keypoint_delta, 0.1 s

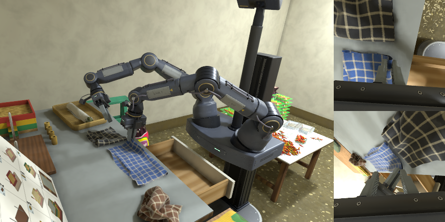R -249 496 1030, 49 65 -58, 11 62 78, 45. L -132 573 989, -13 99 3, 80 9 60, 10. Base. Camera 1390, 3 39 92, 100 -7 0

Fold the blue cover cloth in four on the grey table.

R500500500 L514480487471495510479493516 B500500500
